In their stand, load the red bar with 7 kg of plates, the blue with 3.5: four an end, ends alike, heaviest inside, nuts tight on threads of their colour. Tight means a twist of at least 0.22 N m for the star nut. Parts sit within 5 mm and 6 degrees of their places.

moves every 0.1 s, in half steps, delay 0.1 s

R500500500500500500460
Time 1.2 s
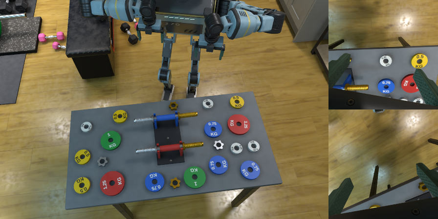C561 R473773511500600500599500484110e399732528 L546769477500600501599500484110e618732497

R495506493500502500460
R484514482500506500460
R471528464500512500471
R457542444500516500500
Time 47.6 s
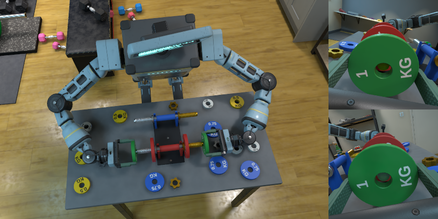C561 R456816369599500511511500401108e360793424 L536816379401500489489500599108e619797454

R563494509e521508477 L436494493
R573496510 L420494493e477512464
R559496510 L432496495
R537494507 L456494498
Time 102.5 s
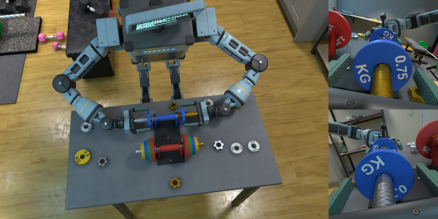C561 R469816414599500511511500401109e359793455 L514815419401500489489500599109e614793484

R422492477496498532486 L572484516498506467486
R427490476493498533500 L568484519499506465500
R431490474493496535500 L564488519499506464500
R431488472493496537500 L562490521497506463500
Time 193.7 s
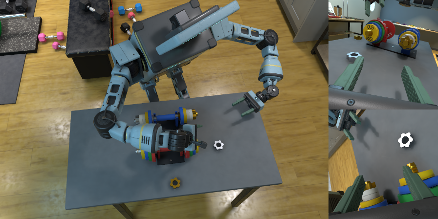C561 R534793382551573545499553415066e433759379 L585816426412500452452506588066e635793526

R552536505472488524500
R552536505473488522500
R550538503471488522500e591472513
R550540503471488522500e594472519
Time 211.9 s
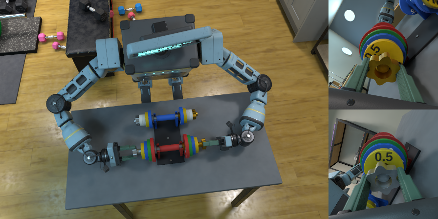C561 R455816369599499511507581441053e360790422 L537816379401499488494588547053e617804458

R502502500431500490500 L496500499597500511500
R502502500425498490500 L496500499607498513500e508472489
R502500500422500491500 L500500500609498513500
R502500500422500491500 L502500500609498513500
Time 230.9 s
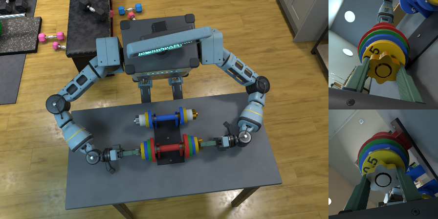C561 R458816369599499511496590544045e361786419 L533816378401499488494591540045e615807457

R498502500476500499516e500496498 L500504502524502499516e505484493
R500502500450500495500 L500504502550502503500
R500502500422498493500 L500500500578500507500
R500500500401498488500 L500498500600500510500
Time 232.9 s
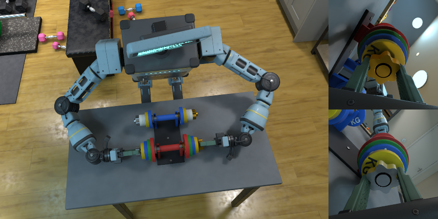C561 R458816369599500511505412452045e363804427 L533816378401500489504407464045e620787448

R500500500589500512490 L500504500411500488490
R500500500603500514500 L500504500395502488490
R500500500607500515500e492472487 L500502500389502487500
R500500500607500515500 L500502500389502485500e497520508
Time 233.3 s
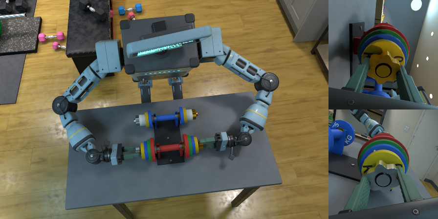C561 R458816369599499511510454412045e362800426 L533816378401499489498402521045e620790450

R500500500609500515500 L500502500389502485500
R500500500609500515500 L500502500389502485500
R500500500609498515500 L500502500391502485500e495520507
R500500500609498515500 L500502500391502485500
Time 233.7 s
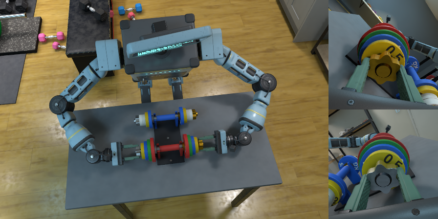C561 R459816369599499511511535407045e361795424 L532816378401500488490451587045e619795452

R500500500609498515500e498472486 L498502502391502485500
R500500500609498515500 L498502502391502485500
R500500500609498515500 L498502502391502485500e493520507
R500500500607500515500 L498502502393504485500
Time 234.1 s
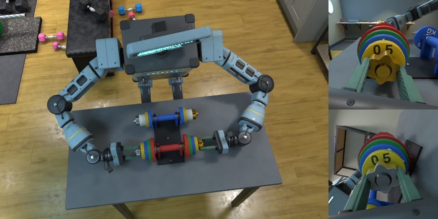C561 R459816369599499511505593464045e361790421 L532816378401499488488532594045e617801454

R500500500599500514500 L498502502401504486500
R500502500585500512500 L500502502415502486500
R500502500552498507500 L500502502449502491500
hold
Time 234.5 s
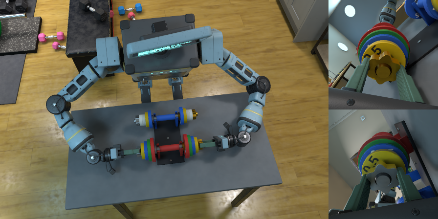C561 R459816369599499511497593536045e361786419 L532816378401499488493588547045e615806456

hold
R498502500500500502500
hold
hold
R500502500476498499516e500496498 L500504502524502499516
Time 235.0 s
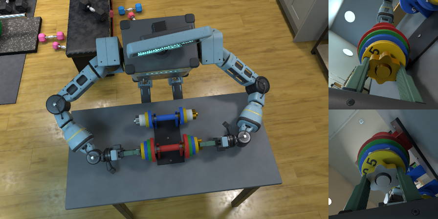C561 R459816369599499511496590544045e361786419 L532816378401499488494591540045e615807456

R500502500450498495500 L500502502550502503500e509478491
R500500500422500491500 L500500500580502507500
R500498500401500488500 L500498500600500510500
R500500500393500487500 L500500502607498513500e512470489
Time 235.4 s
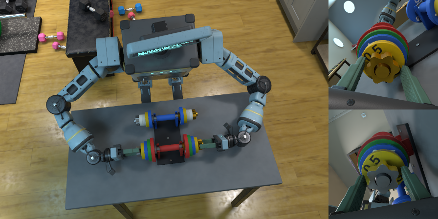C561 R459816369599500511500600500061e361789420 L532816378401500489492564576061e616803455

R500500500391500487500 L500500500609498513500
R500500500391500487500e501518508 L500500498610498511500
R500500500391500487500 L500500500609498513500
R500500500391500487500 L502500500607498513500
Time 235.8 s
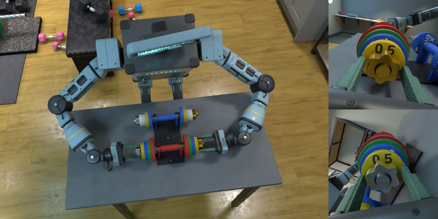C561 R459816369599500511508567426061e361793422 L532816378401500489489486598061e618797452

R500500502391500487500 L502500500609500513500e506474489
R500500500391498487500 L500498500609500513500
R502500500391498487500e505520507 L500500500609498513500
R502500500393500485500 L500500500610498511500
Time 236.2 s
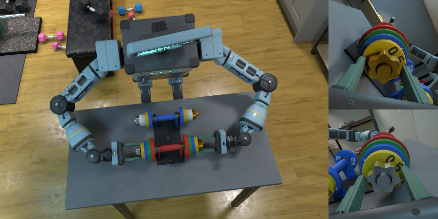C561 R459816369599500512512500401061e361797424 L532816378401500489493423564061e619793451

R500500500393500485500 L500500500608498511500
R500502500395500488500e507522509 L500500500603498512500e502474488
R500500500405500489460 L500500500595498511460
R500498500439500492460 L500500500562500506460
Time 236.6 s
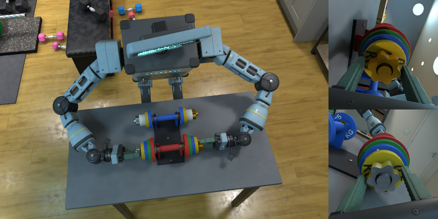C561 R459816370599500511508427432061e363803427 L532816379401500489501401488061e620788448

R500500500478500497460 L500500502522500503460
R500500500526500504490 L500504502476500497460
R500500500563500509490 L500504502439502492490
R500500500587500510490 L498504500411502490490
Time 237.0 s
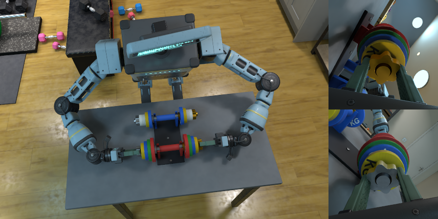C561 R459816369599500511506419442045e363803427 L532816378401500489503403474045e620787448

R500500500603500512500e492472487 L498502500395502488490e499520508
R502500500609500513500 L498502500389502485500
R502500500609500515500 L498502502389502485500
R500500500609500515500 L498502502389502485500
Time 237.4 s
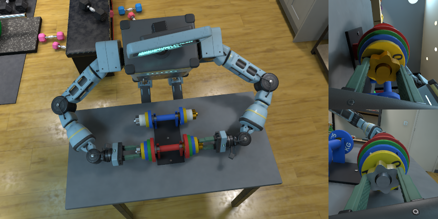C561 R459816369599499511511473404045e362799425 L532816378401500488496409540045e620791450

R500500500609500513500e498472486 L498502502391502485500e495520507
R500500500609498513500 L498502502391502485500
R500500500609498515500 L498502502391502485500
R500500500609498515500 L498502502391502485500e493522507
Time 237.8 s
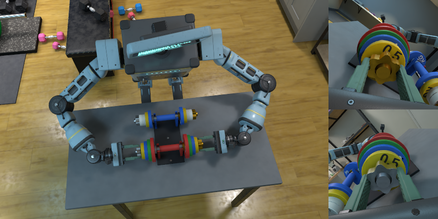C561 R459816369599499511509562422045e361793422 L532816378401499488489479597045e618798453

R500500500609500513500 L498502502391502485500
R500500500609500513500e500474488 L498502502391502485500
R500500500607500515500 L498502502391502485500
R500500500599500514500 L498502502399502486500e491520505
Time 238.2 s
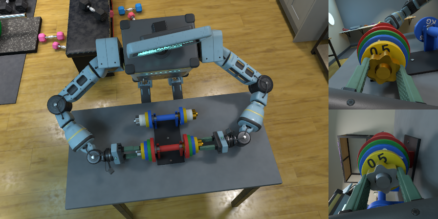C561 R460816369599499511502599484045e361789420 L532816378401499488489550586045e616802455

R500502500585500512500 L498502502415502486500
R500502500552498507500 L498504502449502491500
hold
hold
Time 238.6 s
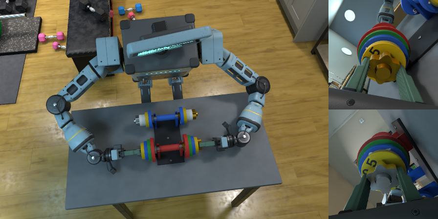C561 R460816369599499511496590543045e361786418 L532816378401499488494591541045e615807456

hold
R500502500476500499516 L498504502524502499516
R500500500450500495500 L498504502552502503500
R500500500422498491500e499510504 L498502502580502507500
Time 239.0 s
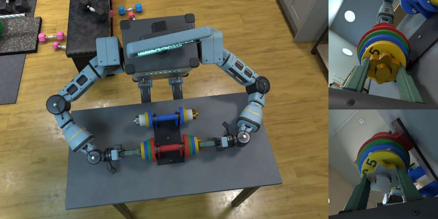C561 R460816369599500511497595532054e361787419 L531816378401499488493586551053e615806456

R500500502401498488500 L502498498600500510500
R500500502393500487500 L502500500608500511500e512468489
R500500500391500487500 L500500500610498511500
R500500498391500487500 L500500500610498511500
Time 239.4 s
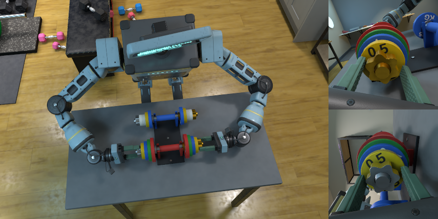C561 R460816370599500512504595470061e361790421 L531816378401500489490538592061e617801454

R500500500391500487500e501520508 L500500500609498513500e508474489
R500500500391500487500 L502498500609498513500
R500498500391500485500 L502498500607498513500
R502500500391498485500 L500500500609498513500e504474488
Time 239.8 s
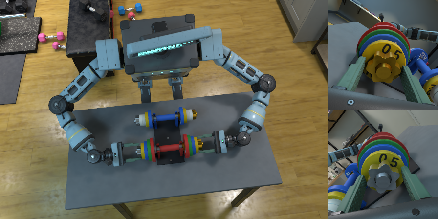C561 R460816369599500511510541409061e361794423 L531816378401500489490456589061e619795452

R502500500393500487500 L498500500609498513500
R500500500393500487500e503520508 L500500500607498513500
R500500500391500487500 L500502502609500513500
R500498500395500488500 L500500500605500512500e502474486
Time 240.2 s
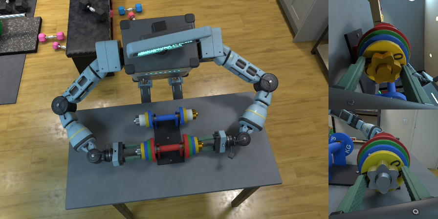C561 R460816370599500511510451414061e363801426 L531816378401500489498402518061e620789449

R500500500405498489460 L500498498596500509460
R500502500439498492460 L500500500560500506460
R500502500480500497460 L500502500522500503460
R500500500532500504490 L500504500482500498490
